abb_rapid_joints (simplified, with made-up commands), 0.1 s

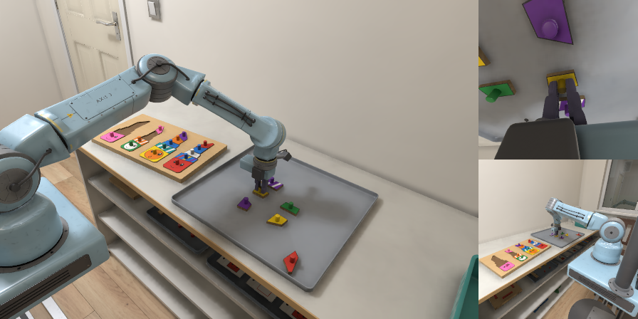R joints -10 76 -60 81 48 76 93, 628 -208 28, 0 0 -100, -7 100 0, 11. Torso joints 518. Base. Camera -6 -645 637, 64 54 -55, 66 -75 4
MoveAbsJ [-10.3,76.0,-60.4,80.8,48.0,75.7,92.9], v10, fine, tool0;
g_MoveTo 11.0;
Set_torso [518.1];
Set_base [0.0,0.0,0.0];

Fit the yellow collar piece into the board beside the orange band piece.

MoveAbsJ [-10.7,73.6,-60.9,81.5,45.4,76.9,92.2], v150, fine, tool0;
g_MoveTo 0.2;
Set_base [0.0,-0.1,0.0];
